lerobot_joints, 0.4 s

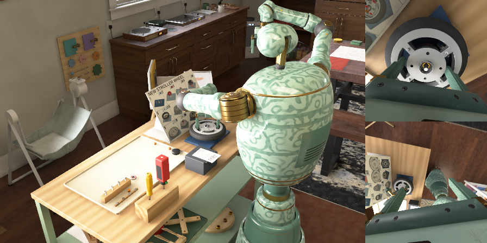R joints 140 55 -108 101 -110 133 -135, 408 -300 449, 0 0 -100, -74 -67 0, 110. L joints 80 6 -97 69 106 -92 58, 497 4 69, 1 1 -100, -58 -82 -1, 99. Torso joints 389. Base. Camera -869 1116 1050, 72 -50 -47, -58 -81 -3
{"right_j1.pos": 140.4, "right_j2.pos": 54.5, "right_j3.pos": -107.6, "right_j4.pos": 100.7, "right_j5.pos": -109.7, "right_j6.pos": 132.9, "right_j7.pos": -134.9, "right_grip.pos": 100, "left_j1.pos": 80.1, "left_j2.pos": 5.9, "left_j3.pos": -96.8, "left_j4.pos": 69.1, "left_j5.pos": 106.0, "left_j6.pos": -92.4, "left_j7.pos": 57.8, "left_grip.pos": 90, "t1.pos": 388.8, "forward.pos": 0.0, "left.pos": 0.0, "turn_left.pos": 0.0}

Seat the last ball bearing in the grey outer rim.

{"right_j1.pos": 140.4, "right_j2.pos": 54.5, "right_j3.pos": -107.5, "right_j4.pos": 100.7, "right_j5.pos": -109.6, "right_j6.pos": 132.9, "right_j7.pos": -134.8, "right_grip.pos": 100, "left_j1.pos": 86.7, "left_j2.pos": 12.5, "left_j3.pos": -95.5, "left_j4.pos": 79.5, "left_j5.pos": 113.1, "left_j6.pos": -98.4, "left_j7.pos": 61.9, "left_grip.pos": 83, "t1.pos": 388.8, "forward.pos": 0.0, "left.pos": -0.1, "turn_left.pos": 0.0}
